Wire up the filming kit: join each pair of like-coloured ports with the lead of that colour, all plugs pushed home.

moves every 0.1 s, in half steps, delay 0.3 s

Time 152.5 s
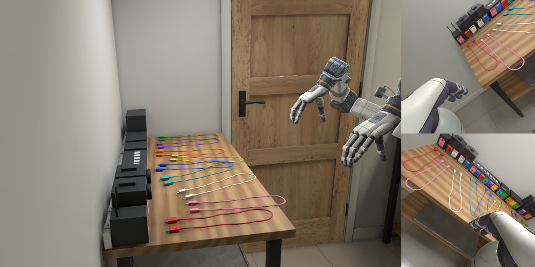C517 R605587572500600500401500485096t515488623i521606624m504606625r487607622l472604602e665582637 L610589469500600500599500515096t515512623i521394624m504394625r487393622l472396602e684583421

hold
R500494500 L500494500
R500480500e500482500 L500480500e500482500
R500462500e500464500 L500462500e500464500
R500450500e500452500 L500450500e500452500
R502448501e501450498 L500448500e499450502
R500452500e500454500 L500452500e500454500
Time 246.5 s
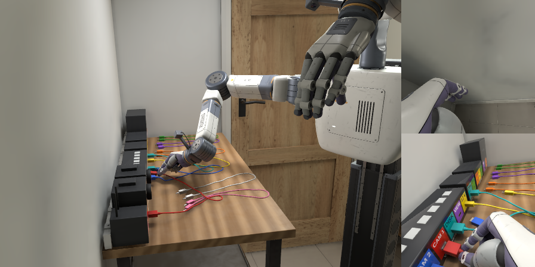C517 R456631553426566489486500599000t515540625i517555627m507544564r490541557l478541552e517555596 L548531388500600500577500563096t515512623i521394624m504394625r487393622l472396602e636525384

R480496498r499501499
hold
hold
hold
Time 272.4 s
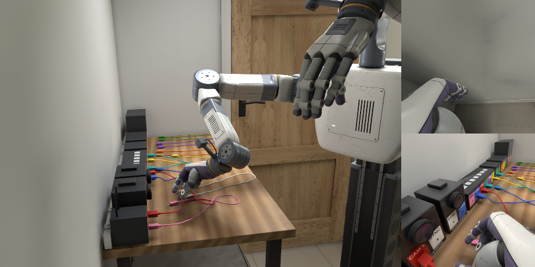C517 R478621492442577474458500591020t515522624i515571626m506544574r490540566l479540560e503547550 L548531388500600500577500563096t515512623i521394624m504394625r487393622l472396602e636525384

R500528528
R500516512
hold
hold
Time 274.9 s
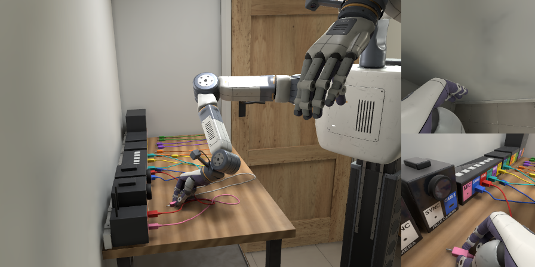C517 R475636503447580472453500588002t517533624i516556625m506544571r490540563l479540557e503552558 L548531387500600500577500564096t515512623i521394624m504394625r487393622l472396602e636525384

R488448551500524500500i501491497m500500497l500500498
R482466573500530500500t501509498m500500497r500501497l500500498
R476484586500534500500m500500497l500501498
R471502590500534500500
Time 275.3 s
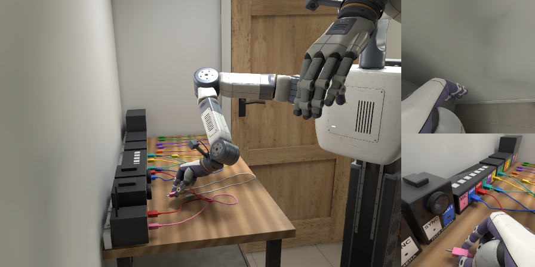C517 R474626505446580475458500591002t516533624i516556626m507544568r490540560l479540555e504547562 L548531388500600500577500563096t515512623i521394624m504394625r487393622l472396602e636525384

R468512584500530500500m500501498r499501499l500501498e513504541
R465520565500522500500
R462526540502514501500
R466528522m500500499r500501499l500501500e499524502
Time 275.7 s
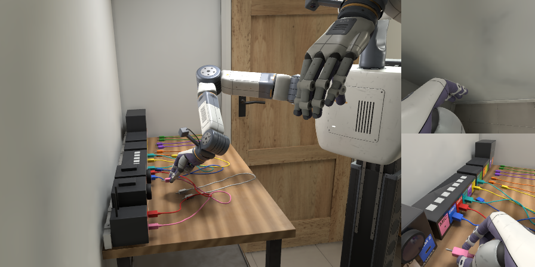C517 R470622522442580487479500598002t516533625i516556625m507544565r491541557l479541552e506547574 L548531388500600500577500563096t515512623i521394624m504394625r487393622l472396602e636525384

R474524508e498524499
R485516502e499516502
hold
hold
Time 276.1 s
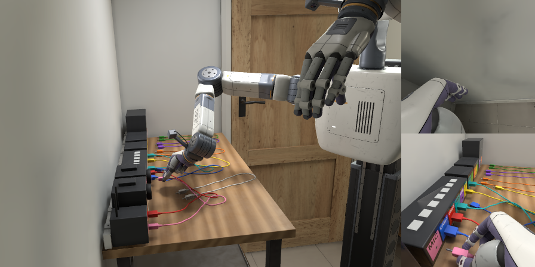C517 R462628532441580495491499600003t516533625i516556625m507545563r490542556l478542551e507550577 L547531388500600500577500563096t515512623i521394624m504394625r487393622l472396602e636525384

hold
hold
R491500499499500502500
R482500499
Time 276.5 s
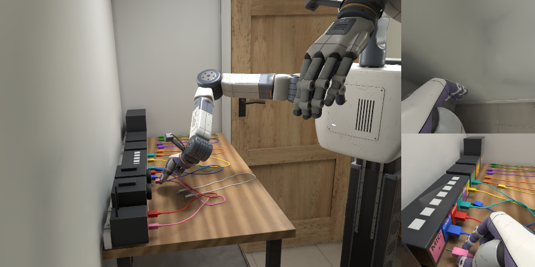C517 R461629533441580495490500600003t516533625i516556625m507545563r490542556l478542551e507551577 L548531388500600500577500563096t515512623i521394624m504394625r487393622l472396602e636525384

R483500497499500502500
R488500497
R492498498
hold
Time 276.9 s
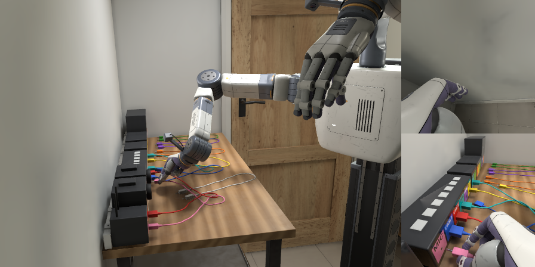C517 R459629532440580494490500600003t516533625i516556625m507545563r490542556l478542551e507551577 L548531388500600500577500563096t515512623i521394624m504394625r487393622l472396602e636525384

R498500499
R497504501
R496502500
R497498498
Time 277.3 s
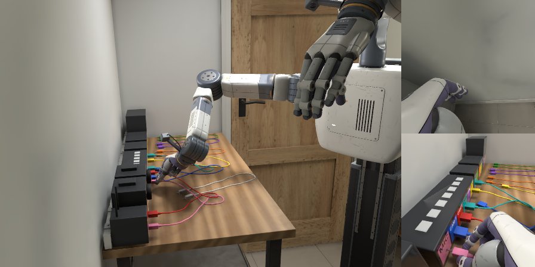C517 R457629532440580494490500600003t516533625i516556625m507545563r490542556l478542551e507551576 L548531388500600500577500563096t515512623i521394624m504394625r487393622l472396602e636525384

R494498499
R493502500
Rt502511497r500501499
Rt503512496i502489496
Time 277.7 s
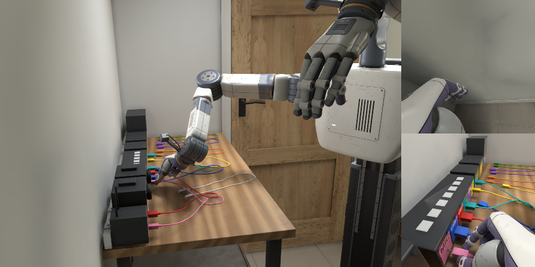C517 R456629532440580494490500600003t516533625i516556625m507545563r490542556l478542551e507551576 L548531388500600500577500563096t515512623i521394624m504394625r487393622l472396602e636525384

Rt503514495i502487495
Rt503516495i503485494
Rt503517494i503483493
R494500499t504525490i505475489
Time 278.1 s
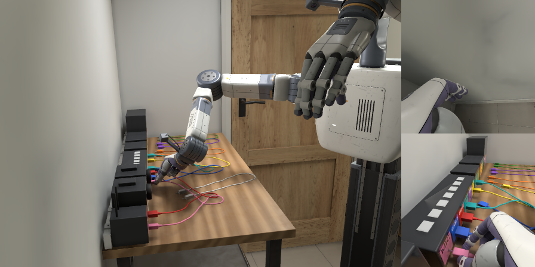C517 R456629532440580494490500600003t515533624i516556625m507545563r490543556l478542551e507552576 L548531388500600500577500563096t515512623i521394624m504394625r487393622l472396602e636525384

R489500498t504527488i505474487
R486502496t504528488i505473487
R485502498
R485502498
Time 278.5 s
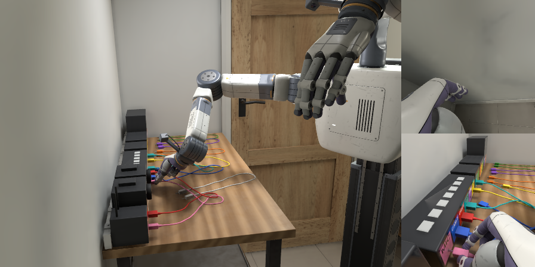C517 R456629532440580494490500600002t516534624i516556625m507545563r490543556l478542551e507552576 L548531388500600500577500563096t515512623i521394624m504394625r487393622l472396602e636525384

R483502497
R483502497
R481502496t506526489i505472486
R481502496
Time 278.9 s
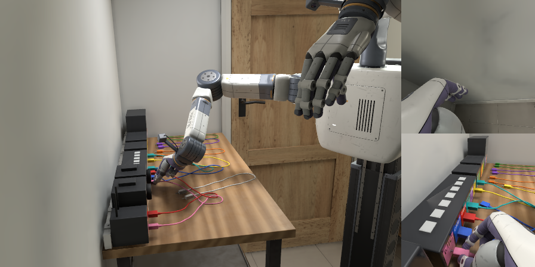C517 R455629532440580494490500600001t515535624i516556626m507545563r490543556l478542551e507552575 L548531388500600500577500563096t515512623i521394624m504394625r487393622l472396602e636525384

R481502496
R481504496t509526489i505473486
R481504496
R483504497
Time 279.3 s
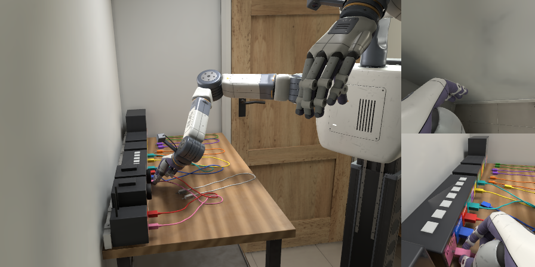C517 R454629532440580495491500600001t513535623i516556626m507545563r490543556l478542551e507552575 L548531388500600500577500563096t515512623i521394624m504394625r487393622l472396602e636525384

R488504497
R489504498
R489504498t510526489
hold
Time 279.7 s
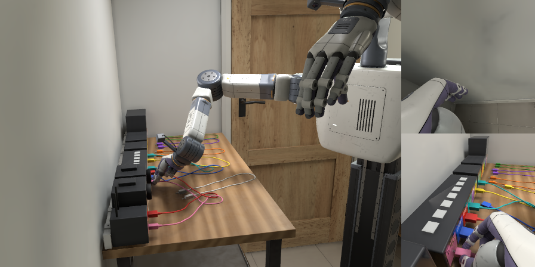C517 R454629532440580494491500600000t513536623i516557626m507545563r490543556l478542551e506552574 L548531388500600500577500563096t515512623i521394624m504394625r487393622l472396602e636525384

hold
Rt505514496i502486495
R489502498t499500500i500499500
Rt500498500i500502500
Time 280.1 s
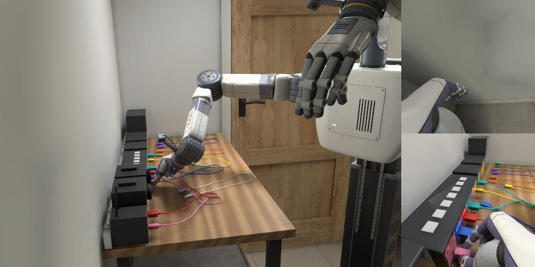C517 R454629532440580494491500600001t514535623i516557626m507545563r490543556l478542551e506552575 L548531388500600500577500563096t515512623i521394624m504394625r487393622l472396602e636525384

Rt501496500i500504500
Rt501495500i499506499m500500502r500499502l500499501
Rt502495500i499506499m500501504r500496503l501498505
Rt501499501i499503500m500499505r500499505l500499503
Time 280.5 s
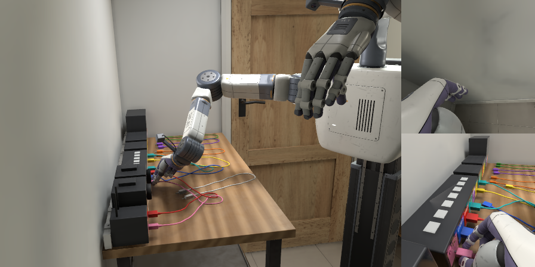C517 R453629531440579494490500600004t513533624i516559626m507545563r490543556l478542551e506552575 L548531388500600500577500564096t515512623i521394624m504394625r487393622l472396602e636525384

Rm500498507r500499504l501498505
Rm500498506r500501505l501499504
R500502500m499501504r500499505
R503500499m499500502l500500502
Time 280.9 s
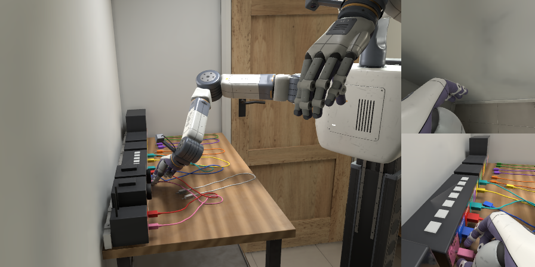C517 R453630531440579494490500600011t514529624i515565625m507545567r490541560l478541555e506552574 L548531388500600500577500563096t515512623i521394624m504394625r487393622l472396602e636525384

Rm500500502r500500502
R511500502499498506500r500500501l500500501
R523504505500496516500m500500502
R532508505497494524500
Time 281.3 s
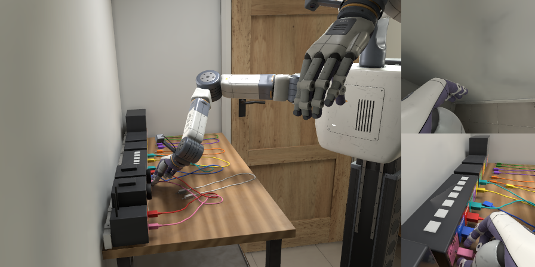C517 R453630531440580494490500600009t514530625i515564626m506544572r490540565l479539559e506552574 L547531388500600500577500563096t515512623i521394624m504394625r487393622l472396602e636525384

R532508505497492528500
R524504503497492521500
R513502501497496512500
hold
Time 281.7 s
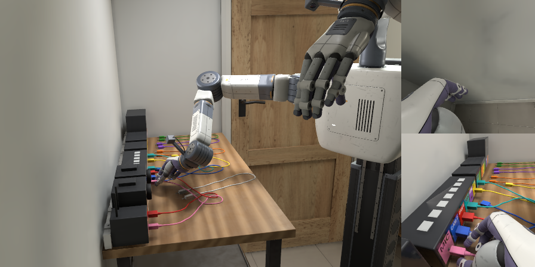C517 R457630532431572491487500599009t514530625i515564626m506543574r490540566l479539559e507553576 L548531388500600500577500563096t515512623i521394624m504394625r487393622l472396602e636525384

hold
hold
R498498499t501506500i501494500
hold
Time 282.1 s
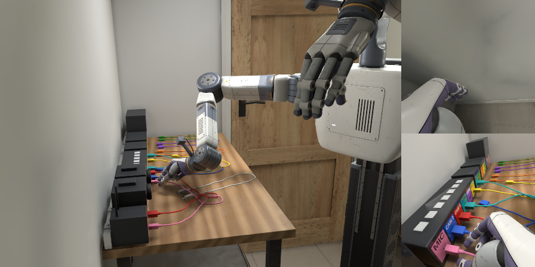C517 R459630532425566488485500599009t514530625i515564626m506544574r490540566l479539559e507555577 L548531388500600500577500563096t515512623i521394624m504394625r487393622l472396602e636525384

Rt500506500i500494500
R498500499t500506500i500494500
Rt500506500i501494500
R497500498t500506500i501493500
R494500499t500507498i501492498m500500499
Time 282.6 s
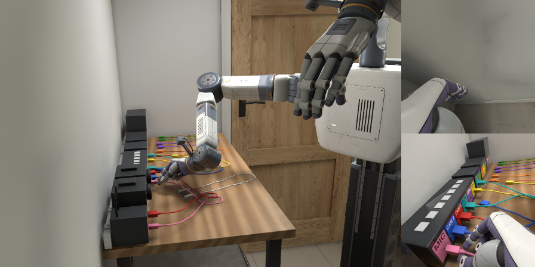C517 R459630532426566488485500599001t515535625i516559626m506544575r490540566l479539559e507554577 L548531388500600500577500563096t515512623i521394624m504394625r487393622l472396602e636525384

R490500497t502516494i503483494m500500497r500500498l500500498
R487500499t503525490i504476490r500500497
R483500497500500500500t504527489i504476489m500500497l501500497
R483500497t503522492i502481492m500500497r500500497
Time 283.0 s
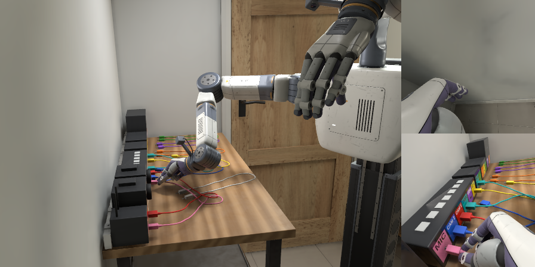C517 R459630532426566488485500599000t514538626i516555627m506544574r490540566l479539559e507554577 L548531388500600500577500563096t515512623i521394624m504394625r487393622l472396602e636525384

Rt504516495i501488495m500500497r500500497l501501498
Rt504512497i501492497m500500497l500500498
Rr500501499l500501499
R486504496
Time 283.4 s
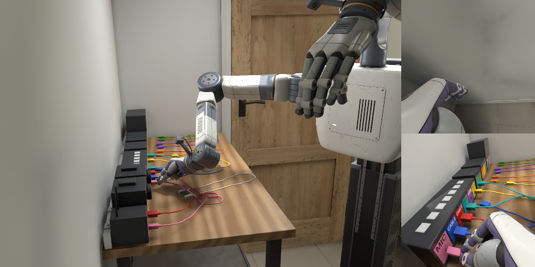C517 R458630532426566489485500599000t512538625i518551626m506544570r490540562l479539556e507554577 L548531388500600500577500563096t515512623i521394624m504394625r487393622l472396602e636525384

R483504497i501491497m500500501
R479504497
R476504497
R473506498
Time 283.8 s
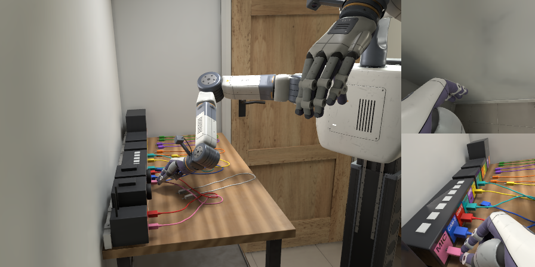C517 R458630532426566489485500599000t512539625i517553626m506544568r491541560l479540555e507554577 L548531388500600500577500563096t515512623i521394624m504394625r487393622l472396602e636525384

R470504496
R468502495
hold
R466506494
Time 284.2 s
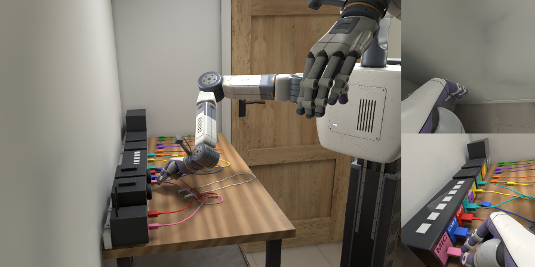C517 R458630532426566489485500599000t511538625i516552626m506544569r491541561l479540555e507554577 L549531388500600500577500563096t515512623i521394624m504394625r487393622l472396602e636525384

R479508497
R493508496
R498508496e497498493
hold
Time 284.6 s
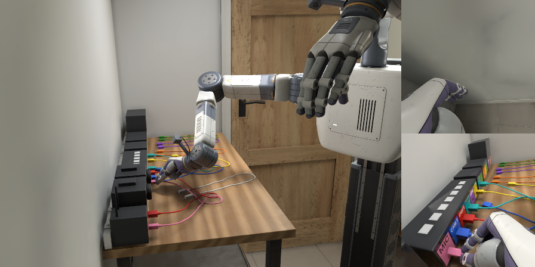C517 R457629532426567489485500599000t511538625i516552626m506544569r491541561l479540555e507554577 L549531388500600500577500563096t515512623i521394624m504394625r487393622l472396602e636525384

hold
hold
R495506497
Rm500500501r499500501l500499501
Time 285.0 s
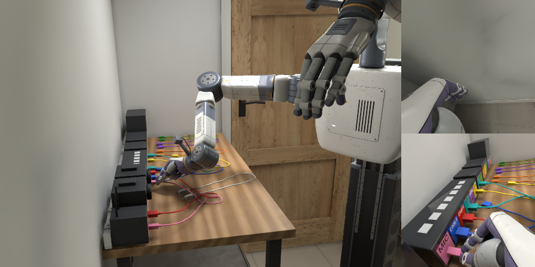C517 R457629532426566489485500599000t512539625i516553626m506544569r491541561l479540555e507554576 L548531388500600500577500563096t515512623i521394624m504394625r487393622l472396602e636525384

R497504498t503505498i500497499m500500502r500500502
R498502499t503493499i499509500m500500504r500500503l500499503
R500502500t503485499i499517499m500500504r500501503l500499504
R501502498t501483499i499518499m500500503r500500502l501499503
R504500500t500488500m500500502r500500502l500500502
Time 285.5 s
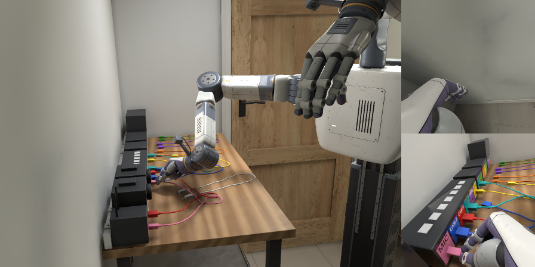C517 R457629532425566489485500599000t513539625i516553626m506544570r490541561l479540556e507554576 L548531388500600500577500563096t515512623i521394624m504394625r487393622l472396602e636525384

R509498501t500495500i500505500
R515490502t500499500r500499501
R521482503i500499500
R530468504501498498500
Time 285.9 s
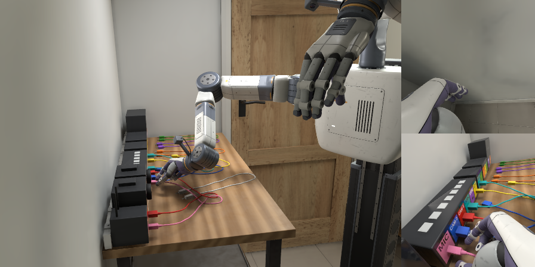C517 R458630531426566488485500599019t515524624i515571625m506544574r490541565l479539559e507554577 L547531388500600500577500564096t515512623i521394624m504394625r487393622l472396602e636525384

R538458502502496497500
R553458485501488494500
R567468470503480490500
R570484461506474487500
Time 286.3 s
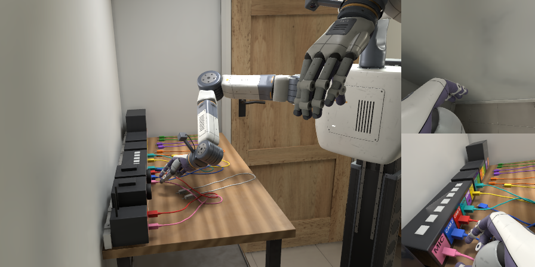C517 R462626532426566488484500599020t515522624i516571625m506544574r490540566l478539560e508553579 L547531388500600500577500563096t515512623i521394624m504394625r487393622l472396602e636525384

R568496457507470485500e496490491
R565512455506470483500e492492479
R563522458505472484500e490498470
R554532465504478486500
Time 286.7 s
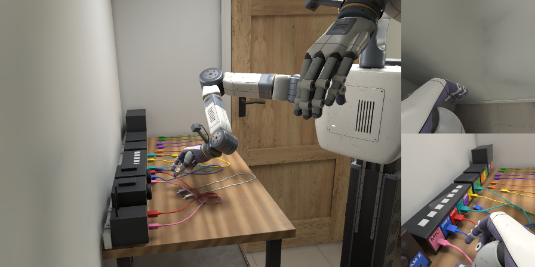C517 R475619527432571481472499596020t515522624i516571625m506544574r490540566l478539560e510550582 L548531388500600500577500563096t515512623i521394624m504394625r487393622l472396602e636525384

R543536472503484490500
R529534480501490494500
R520526486
R510514492
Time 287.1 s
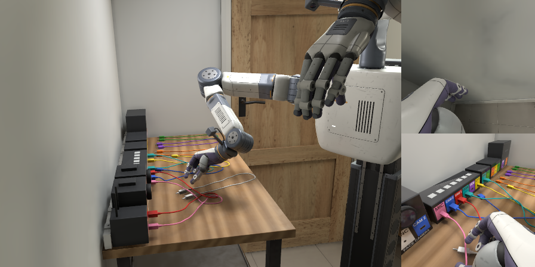C517 R488623518445578472454499589020t515522624i516571625m506544574r490540566l478539560e508550577 L548531388500600500577500563096t515512623i521394624m504394625r487393622l472396602e636525384

hold
R500500500
hold
hold
